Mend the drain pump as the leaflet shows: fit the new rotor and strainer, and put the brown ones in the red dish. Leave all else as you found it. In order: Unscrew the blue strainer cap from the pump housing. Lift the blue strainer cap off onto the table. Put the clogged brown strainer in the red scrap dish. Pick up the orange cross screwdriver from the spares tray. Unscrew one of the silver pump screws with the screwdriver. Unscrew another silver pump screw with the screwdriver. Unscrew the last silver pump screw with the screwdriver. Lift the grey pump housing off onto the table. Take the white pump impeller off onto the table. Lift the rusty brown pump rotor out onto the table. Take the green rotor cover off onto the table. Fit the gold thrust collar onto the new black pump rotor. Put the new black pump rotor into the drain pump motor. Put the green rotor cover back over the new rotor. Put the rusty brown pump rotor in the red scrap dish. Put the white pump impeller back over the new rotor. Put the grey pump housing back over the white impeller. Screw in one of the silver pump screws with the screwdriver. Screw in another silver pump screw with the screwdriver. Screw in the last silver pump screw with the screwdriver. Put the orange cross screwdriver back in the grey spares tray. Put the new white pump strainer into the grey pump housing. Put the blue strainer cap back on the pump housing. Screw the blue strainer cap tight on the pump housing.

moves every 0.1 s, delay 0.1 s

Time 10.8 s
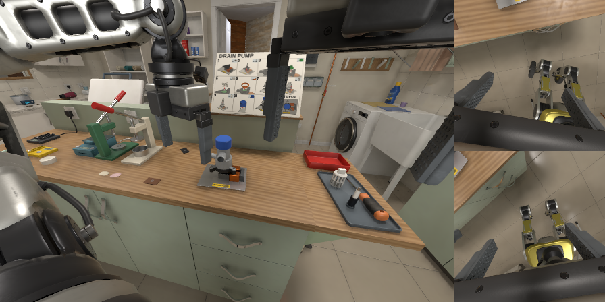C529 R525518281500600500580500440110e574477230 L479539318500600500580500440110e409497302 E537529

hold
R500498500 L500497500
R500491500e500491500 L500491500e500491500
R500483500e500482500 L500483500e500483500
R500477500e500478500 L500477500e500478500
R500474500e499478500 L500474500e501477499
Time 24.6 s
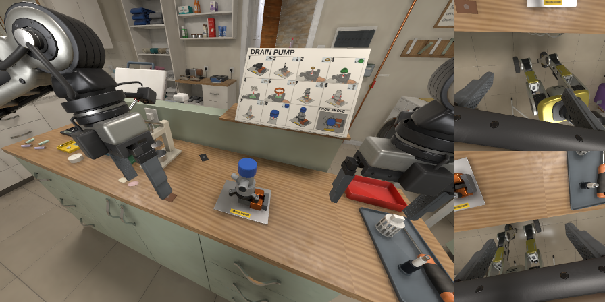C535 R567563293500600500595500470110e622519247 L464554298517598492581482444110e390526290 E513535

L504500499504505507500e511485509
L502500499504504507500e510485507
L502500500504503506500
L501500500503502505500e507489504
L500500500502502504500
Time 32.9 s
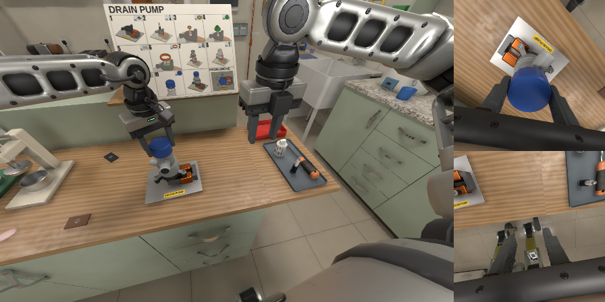C544 R521557319500600500596500528042e591515312 L451578332500600500450500413059e409514274 E480544

L500500500499442500500
L500500500500442500500
L500500500500446500511
L500500500499466500500
L500500500500488500500
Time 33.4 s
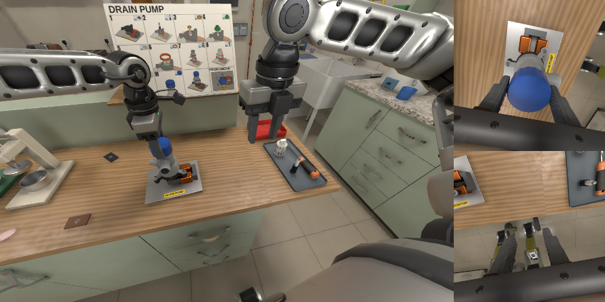C544 R521557319500600500596500528042e591515311 L451578332500600500538500408070e411511274 E480544

L500500500500498500500
L499500500500504500500
L500500500500525500500
L500500500500547500500
L500500500500557500500
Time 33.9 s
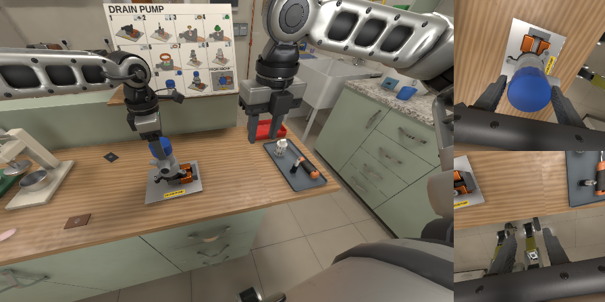C544 R521557319500600500596500528042e591515312 L451578332500600500518500402070e410512274 E480544

L500500500500559500500
L500500500500559500500e499502500
L500500500500559500500
L500500500500559500500
L500501500500559500500
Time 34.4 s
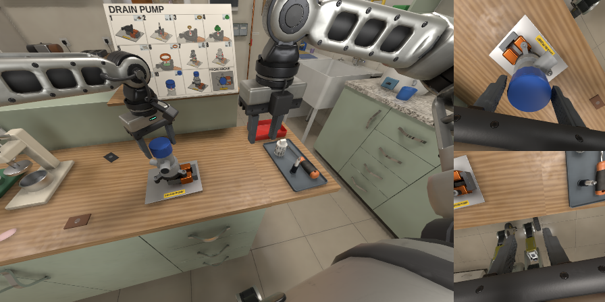C544 R521557319500600500596500528042e591515312 L451578332500600500414500450070e409515274 E480544

L500500500500559500500
L500500500500559500500
L500500500500559500500
L500500500500559500500
L500500500500559500500
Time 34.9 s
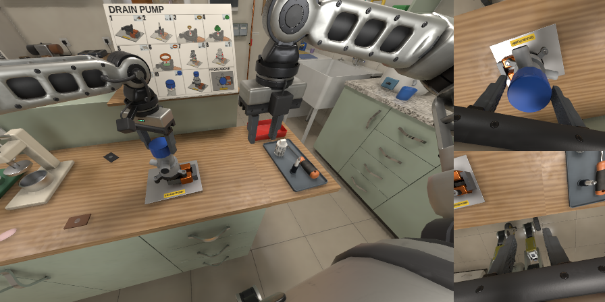C544 R521557319500600500596500528042e591515311 L451578332500600500411500546070e408519274 E480544

L500500500500559500500
L500500500500559500500
L500500500500559500500
L500500500500559500500e500500500
L500500500500559500500
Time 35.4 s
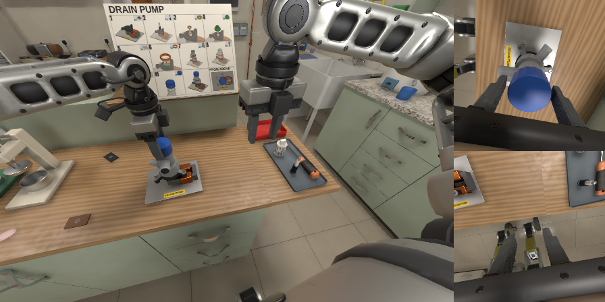C544 R521557319500600500596500528042e591515311 L451578332500600500503500600070e408521274 E480544

L500500500500559500500
L500500500500555500460
L500500500500534500460
L500500500499512500460
L500500500500502500490
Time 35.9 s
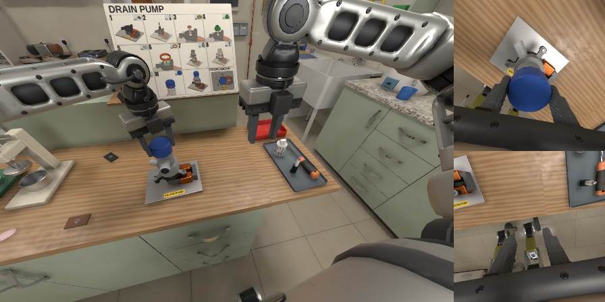C544 R521557319500600500596500528042e591515312 L451578332500600500578500563059e408522274 E480544

L500500500500496500490
L500500500500475500490
L500500500500452500500
L500500500500442500500
L500500500500441500500
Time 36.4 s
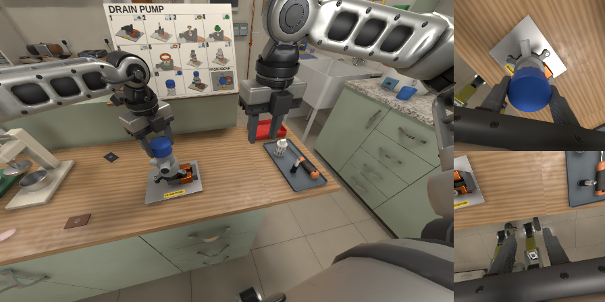C544 R521557319500600500596500528042e591515312 L451578332500600500540500592059e408521274 E480544

L500500500500441500500e502494501
L500500500500441500500
L500500500500441500500
L500500500500441500500
L500500500500441500500
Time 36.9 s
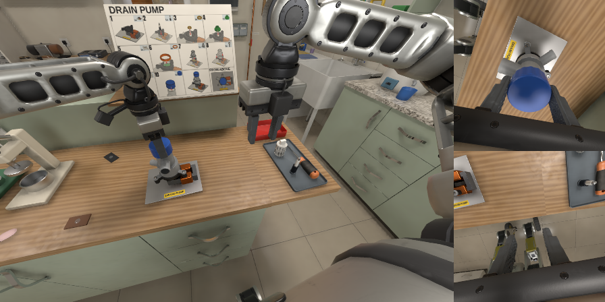C544 R521557319500600500596500528042e591516312 L451578332500600500435500576059e408519274 E480544

L500500500500441500500
L500500500500441500500e502491499
L500500500500441500500
L500500500500441500500
L500500500500441500500
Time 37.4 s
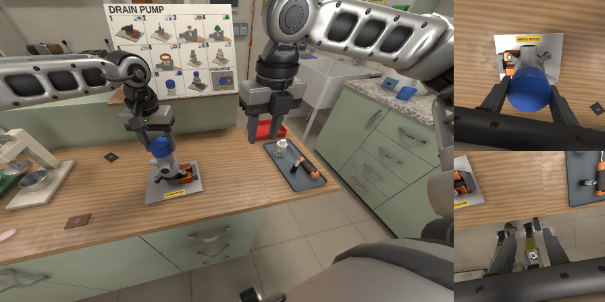C544 R521557319500600500596500528042e591515312 L451578332500600500403500475059e409515274 E480544

L500500500500441500500
L500500500500441500500
L500500500500441500500
L500500500500441500500
L500500500500441500500
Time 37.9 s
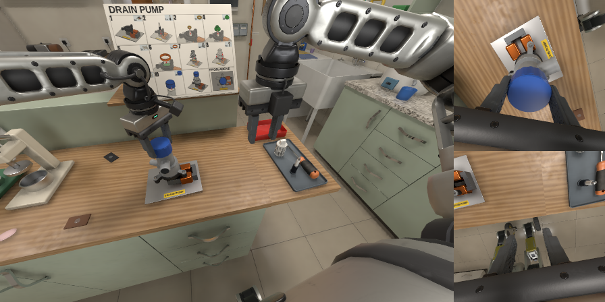C544 R521557319500600500596500528042e591515312 L451578332500600500480500402059e410513274 E480544

L500500500500445500500
L500500500500466500500
L500500500500488500500
hold
hold
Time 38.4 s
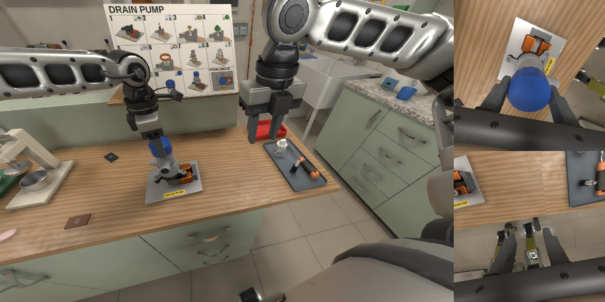C544 R521557319500600500596500528042e591515312 L451578332500600500543500410059e411511274 E480544

L500500500500500500511
hold
hold
hold
L500500500500504500500
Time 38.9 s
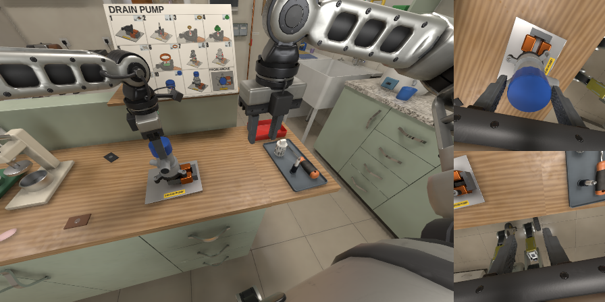C544 R521557319500600500596500528042e591515312 L451578332500600500543500410070e411511274 E480544

L500500500500525500500
L500500500500547500500
L500500500500556500500e499503500
L500500500500558500500
L500500500500559500500
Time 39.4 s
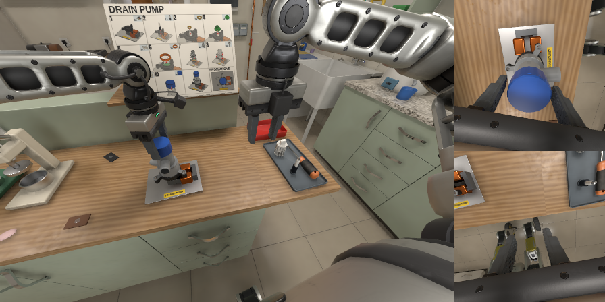C544 R521557319500600500596500528042e591515311 L451578332500600500475500403070e410513274 E480544

L500500500500558500500
L500500500500558500500
L500500500500558500500
L500500500500558500500
L500500500500559500500
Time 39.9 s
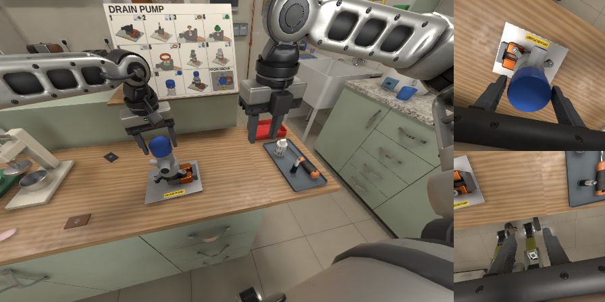C544 R521557319500600500596500528042e591515312 L451578332500600500401500490070e409517274 E480544

L500500500500559500500
L500501500500558500500
L500500500500558499500e499502500
L500500500500558500500
L500500500500558500500
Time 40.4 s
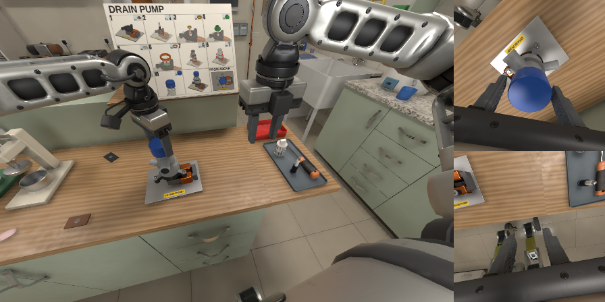C544 R521557319500600500596500528042e591515311 L451578332500600500437500578070e408519274 E480544

L500500500500559500500
L499500501500559500500
L500500500500554500460
L501500500500533500460
L500500500500512500460
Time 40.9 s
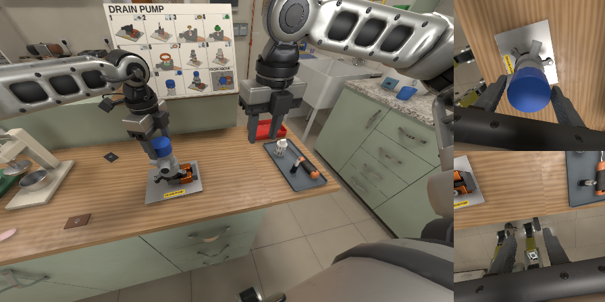C544 R521557319500600500596500528042e591515311 L451578332500600500535500594058e408521274 E480544

L500500500500502500490
L500500500500496500490
L500500500500475500490
L500500500500453500500
L500500500500443500500e502494501
